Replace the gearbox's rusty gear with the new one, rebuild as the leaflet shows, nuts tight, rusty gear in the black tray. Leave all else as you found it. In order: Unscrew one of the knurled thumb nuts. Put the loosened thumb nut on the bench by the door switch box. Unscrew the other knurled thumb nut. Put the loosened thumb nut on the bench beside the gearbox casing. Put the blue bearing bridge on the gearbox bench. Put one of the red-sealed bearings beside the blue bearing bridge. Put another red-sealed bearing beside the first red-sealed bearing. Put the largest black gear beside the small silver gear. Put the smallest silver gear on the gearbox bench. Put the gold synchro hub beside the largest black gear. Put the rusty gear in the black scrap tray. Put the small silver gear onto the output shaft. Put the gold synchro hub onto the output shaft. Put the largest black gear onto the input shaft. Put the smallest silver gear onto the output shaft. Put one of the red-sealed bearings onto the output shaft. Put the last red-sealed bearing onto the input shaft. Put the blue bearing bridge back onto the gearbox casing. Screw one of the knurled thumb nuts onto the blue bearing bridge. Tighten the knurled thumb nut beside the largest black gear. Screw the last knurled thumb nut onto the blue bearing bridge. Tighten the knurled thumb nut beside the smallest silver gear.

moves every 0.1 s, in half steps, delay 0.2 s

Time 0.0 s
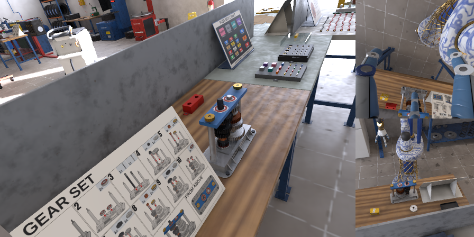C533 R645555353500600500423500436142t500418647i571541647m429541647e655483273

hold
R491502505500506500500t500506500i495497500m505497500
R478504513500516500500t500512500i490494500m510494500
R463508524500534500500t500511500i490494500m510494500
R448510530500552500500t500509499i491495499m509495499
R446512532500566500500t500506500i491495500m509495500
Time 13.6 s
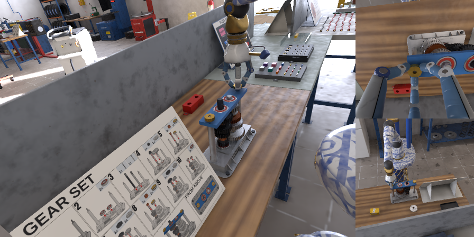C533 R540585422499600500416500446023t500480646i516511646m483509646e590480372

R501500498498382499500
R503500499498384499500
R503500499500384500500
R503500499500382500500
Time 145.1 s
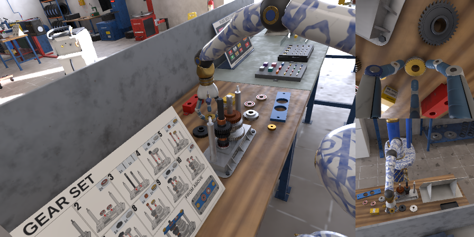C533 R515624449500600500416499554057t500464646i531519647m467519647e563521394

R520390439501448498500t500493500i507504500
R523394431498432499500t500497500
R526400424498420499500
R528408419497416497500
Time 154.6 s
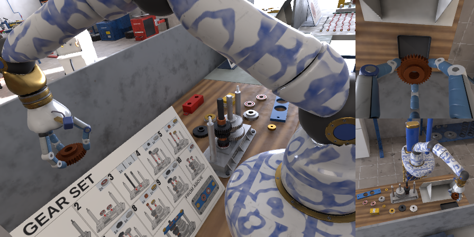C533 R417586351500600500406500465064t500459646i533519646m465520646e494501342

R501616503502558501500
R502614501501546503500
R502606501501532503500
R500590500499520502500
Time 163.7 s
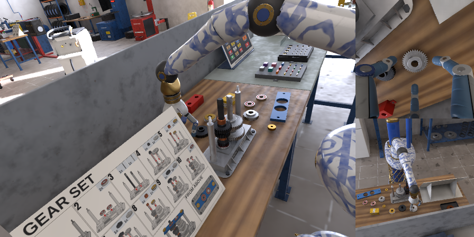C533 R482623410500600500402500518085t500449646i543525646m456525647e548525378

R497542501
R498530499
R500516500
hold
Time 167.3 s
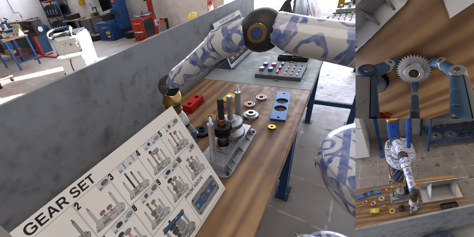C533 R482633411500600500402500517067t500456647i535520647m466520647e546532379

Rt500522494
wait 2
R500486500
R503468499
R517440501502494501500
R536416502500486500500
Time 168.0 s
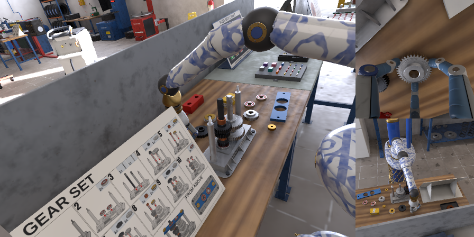C533 R482631411500600500402500517064t500458646i534520646m467519646e546530379

R554400506500474500500
R565396506498460499500
R573398507499444497500
R577398507499434497500
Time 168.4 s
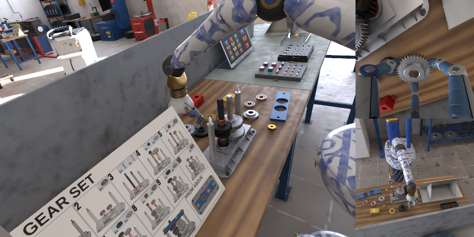C533 R492613412499600500400499499064t500458646i534520646m467519646e556510379

R577400507499436497500
R577402507499444497500
R574410505499458497500
R565422506499472497500
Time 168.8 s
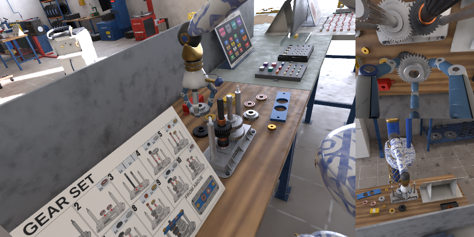C533 R508592413499600501410500456064t500458646i534520646m467519646e572493378

R548442505499484497500
R530462502
R513480499498498499500
hold
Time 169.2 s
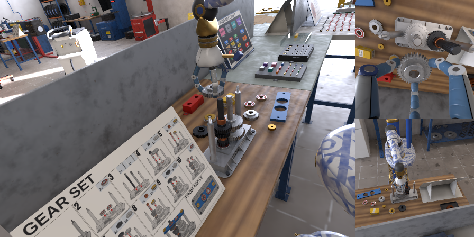C533 R518580414500600501417500444064t500458646i534520646m467519646e582485375

R502496501i472485489
hold
hold
hold
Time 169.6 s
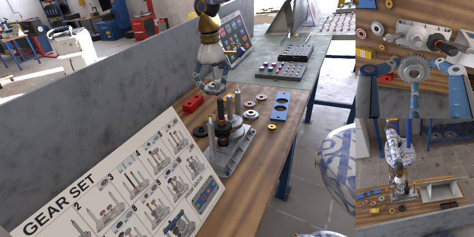C533 R519580415500600500417500444064t500458646i534520646m467519646e582485375

hold
R513494490
R526492481
R545492467
R552498459
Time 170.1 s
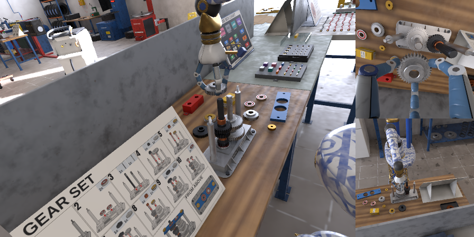C533 R521579413500600500417500444064t500458646i534520646m467519646e584483373

R539510469
R520520484
R506522496
R501518498
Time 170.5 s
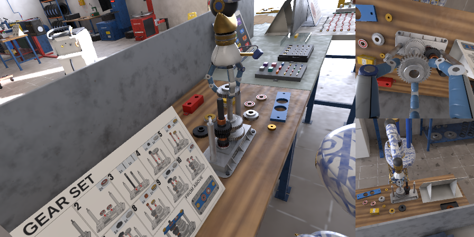C533 R529582407499600501417500444064t500458646i534520646m467519646e589479368

R500508500
hold
hold
R501496498
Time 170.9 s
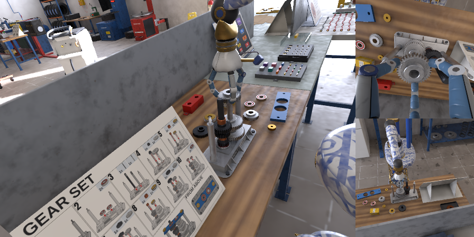C533 R529585407500600500417500444064t500458646i534520646m467519646e588479369

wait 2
R500506500
R500520500
R502534501
R502544501
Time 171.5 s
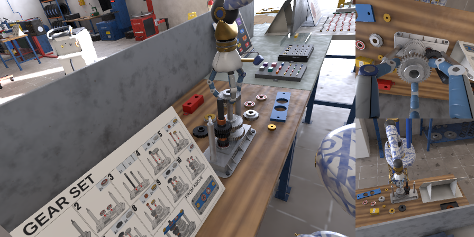C533 R529586407500600500417500444064t500458646i534520646m467519646e588480370

R502548501
R500548500
R501538498
R503526499
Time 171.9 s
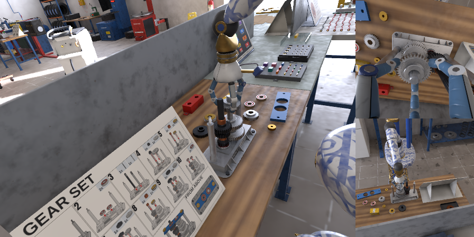C533 R529596407500600500417500444064t500458646i534520646m467519646e584484374

R502510501500500500500
hold
R500496500
hold
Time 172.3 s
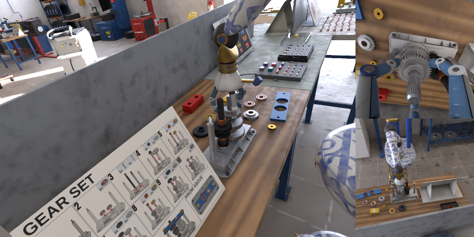C533 R530601407500600500417500444064t500458646i534520646m467519646e583485376

hold
R500500500
R500504500
R500508500
R500508500
R500506500
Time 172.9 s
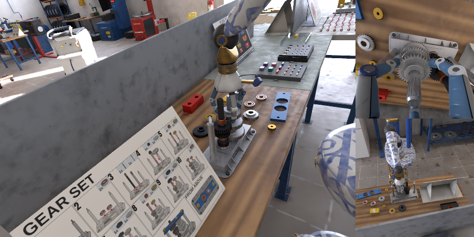C533 R529602407500600500417500444064t500458646i534520646m467519646e582486376

R503506499
R503506499
R500506500
R500506500m528485489
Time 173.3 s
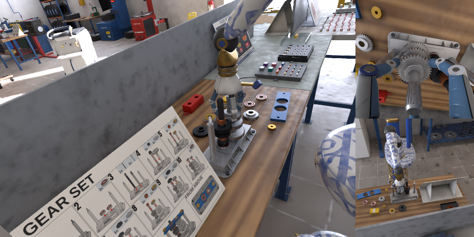C533 R530604407500600500417500444064t500458646i534520646m467519646e581487377

R500506500
R500496500
R500496500
hold
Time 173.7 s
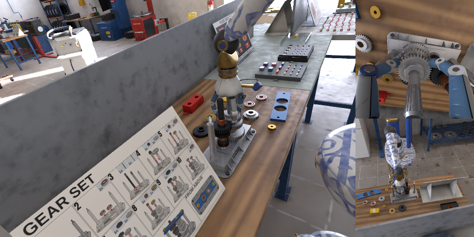C533 R530605407500600500417500444064t500458646i534520646m467519646e581487377

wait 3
R500498500t500513497i482491495m517491495
Rt500502500i497498500m503498500
R500496500t500499500i501500500m499500500
R500494500t500499500i501501500m499501500
R500484500t500498500i501501500m499501500
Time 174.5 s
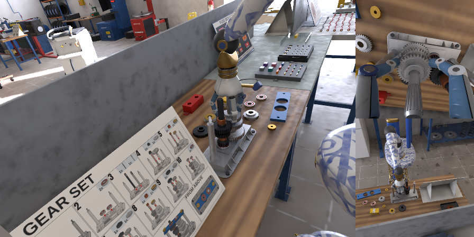C533 R529605407500600500417500444066t500457646i535521647m466520647e581487377

R500468500t500498500i501501500m498501500
R500440500500502500500t500496500i504502500m495503500
R498416504500506500500t500498500m495503500
R495406517500512500500m496502500
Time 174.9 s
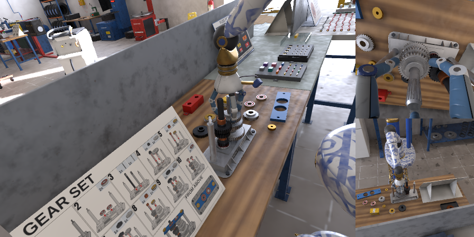C533 R529600407500600500417500444070t500454646i536522647m464521647e584484374

R490414535498518499500i502501500
R480448561498528499500
R474488582500540500500i501500500
R468528595500558500500
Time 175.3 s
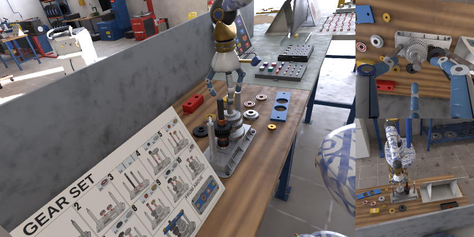C533 R528582412500600500412500453077t500453646i540523647m460523647e586481372

R467556597500572500500
R470576591502578501500
R472586586503580499500
R476596577503570499500
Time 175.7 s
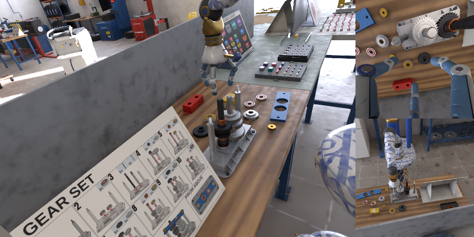C533 R521588431500600499400500495078t500453646i540523647m460523647e576495384

R477602569504558502500
R482598553504540502500
R487592540504528502500
R492570523504516502500
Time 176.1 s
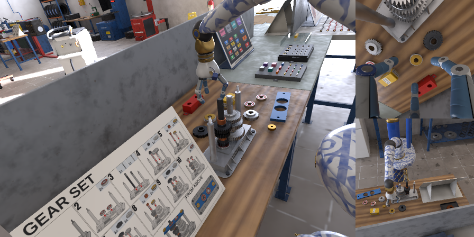C533 R516608446501600499409501541078t500453646i540523647m460524647e566516394

R498546510
R498522504501502503500
hold
hold
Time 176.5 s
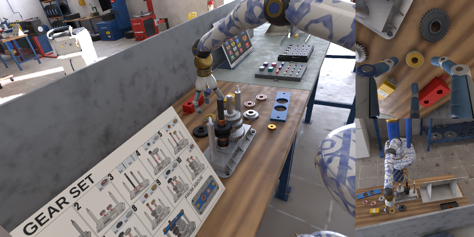C533 R514621451500600500413500550078t500453646i540523647m460524647e564524396

hold
hold
R500514500t500505500i496498500m503498500
R499528497t500506500i493496499m507496499
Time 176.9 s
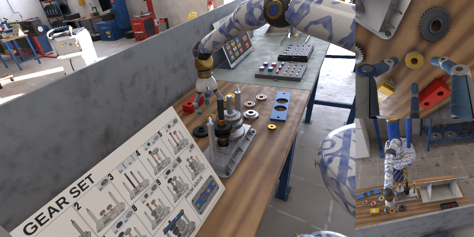C533 R514621451500600500413500550078t500453646i540523647m460523647e564524396

R499542497t500502500i498499500m502499500
R501550498t500504499i495497499m505497499
R500544500t500500501i501501500m499500500
R500534500t500500501
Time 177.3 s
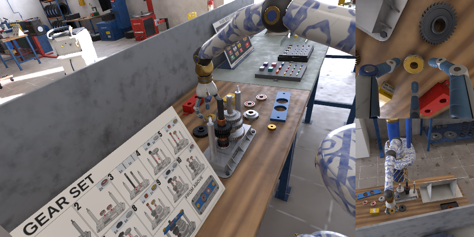C533 R514629450500600500413500550068t500457646i536521646m464521646e563529397

R500516500
R500504500
hold
Rt500500499
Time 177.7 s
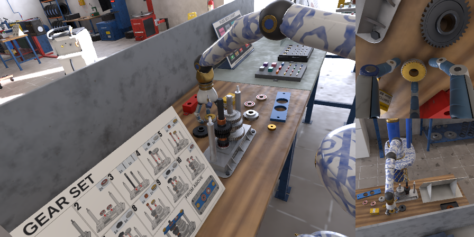C533 R514634450500600500413500550069t500457647i537521646m463521646e562532398

Rt500504499i498499500m502499500
Rt500506499i496498500m504498500
Rt500505500
Rt500504500i496498500m504498500
Rt500504500i496498500m504498500
Rt500504500i496497500m504498500
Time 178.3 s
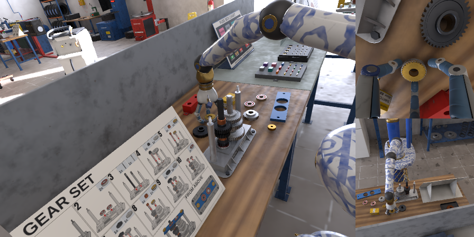C533 R514634450500600500413500550060t500463646i533520646m467519646e562532398

Rt500499500i496497500m504498500
Ri496498500m504498500
R500500500i496498500m504498500
Ri501500500m504498500
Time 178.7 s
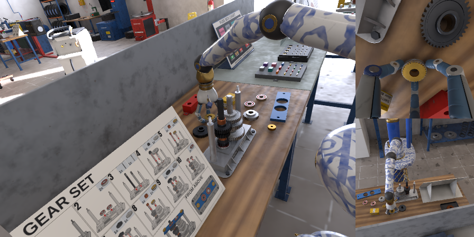C533 R514634450500600500413500550052t500465646i529517646m471517646e562532398

Rt500504500i496498499m504498499
Rt500510498i488493496m511493496
Rt500516495i480489492m518489492
Rt500515495i479488491m520489491
hold
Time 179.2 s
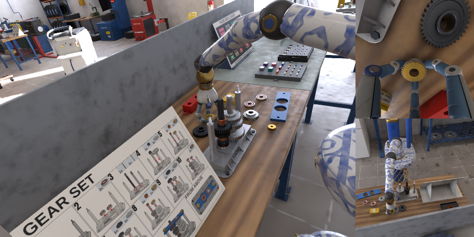C533 R514634450500600500413500550048t500466646i527515646m473515646e562532398

hold
R500486500i481489492
R501468498
R504440491
R509418478
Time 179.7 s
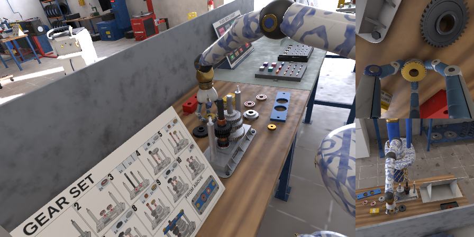C533 R514631450500600500413500550047t500467646i527515646m474515646e563530397

R516402463
R524398449
R528396440
R528398436
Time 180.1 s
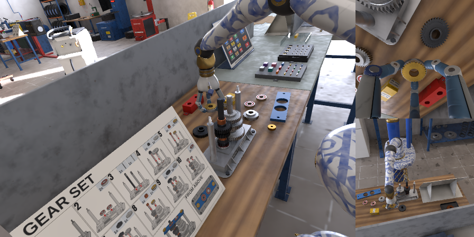C533 R517613443499600501413499550047t500467646i527515646m474515646e567511391

R528400434
R529402432
R528412436
R524424443
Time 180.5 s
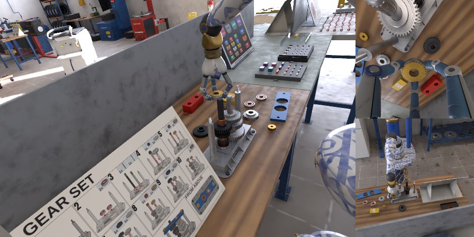C533 R523592430499600501413499549047t500467646i527515646m474515646e575491379

R518444458
R512466472
R506484487
hold
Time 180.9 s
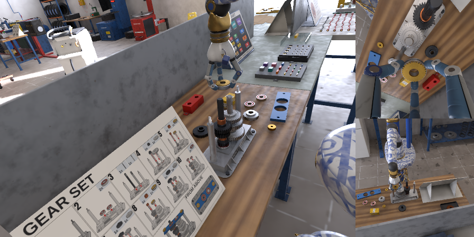C533 R527580421499600501413499549047t500467646i527515646m474515646e581483370

hold
hold
Rm520491492
hold
hold
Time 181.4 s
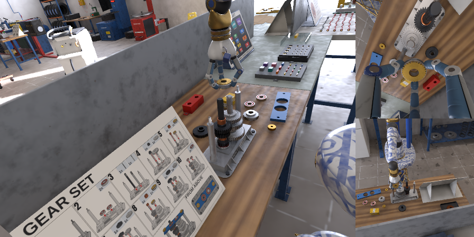C533 R528580420500600500413500549047t500467646i527515646m474515646e582482370

R503494484
R505492467
R508494445
R509500434
R504512450
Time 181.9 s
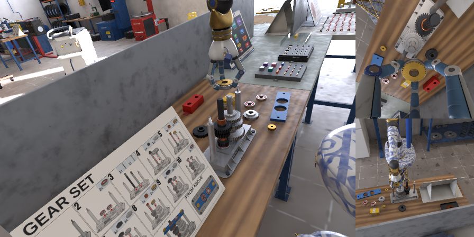C533 R529579414500600500413500549047t500467646i527515646m474515646e584480366

R502522475
R501524494
R501520498
hold
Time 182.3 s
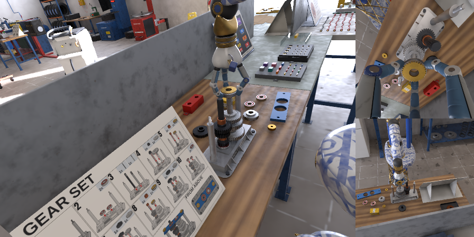C533 R529584407500600500413500549047t500467646i527515646m474515646e584478363

hold
hold
R500510500
R500524500
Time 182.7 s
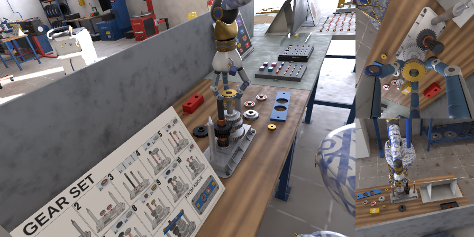C533 R529584407500600500413500549047t500467646i527515646m474515646e583479364

R500540500
R501548498
R501550498
R500542500
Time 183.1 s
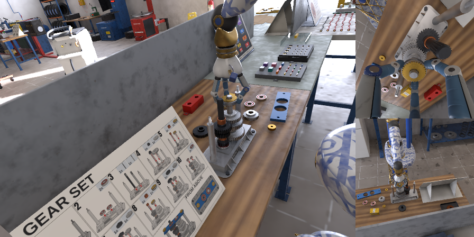C533 R529592407500600500413500549047t500467646i527515646m474515646e581481366

R502532501
R502520501
R500508500
hold
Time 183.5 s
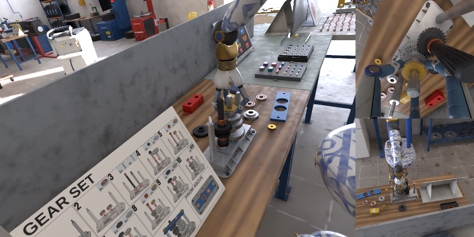C533 R529600407500600500413500549047t500467646i527515646m474515646e578484369

hold
Rt500507498i490494497m510495497
Rt500501500i499500500m501500500
R500500500t500499500i501500500m499500500
R500498500t500499500i501501500m499501500
R500486500t500498500i501501500m499501500
R500468500t500498500i502501500m498501500
R501438498t500491500i508505500m491505500
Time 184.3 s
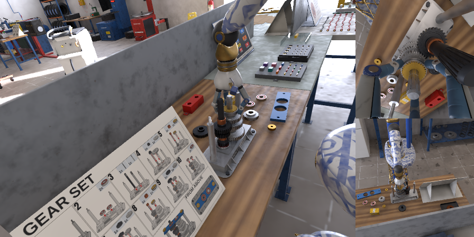C533 R529599407500600500413500549051t500464646i529516646m472516646e578483369

R500416500t500486500i513508500m486508500
R497414503500502500500t500489500
R490428509498504499500
R466452529498508499500
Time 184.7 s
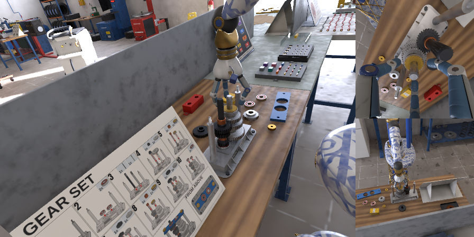C533 R529585407500600501413499549073t500453646i538522647m462522646e584479363

R441478551500516500500i502501500
R425518564501530498500
R422550566500542500500
R429580559502554501500
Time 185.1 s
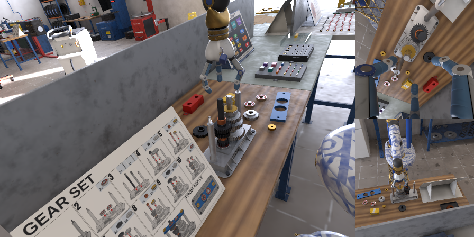C533 R521577414500600500418500557082t500450646i542524646m458524646e577484369

R444600550502562501500
R458614537502562501500
R471618527503554503500
R482616516503540503500
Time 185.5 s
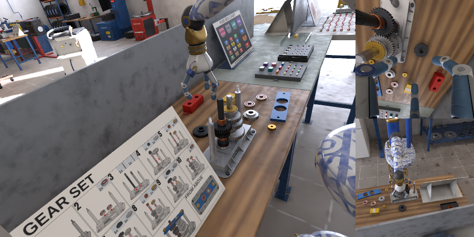C533 R507594425501600499447502585082t500450646i543525646m458524646e562502378

R490602509504524502500
R497576503502514501500
R500548500
R502522501501502503500
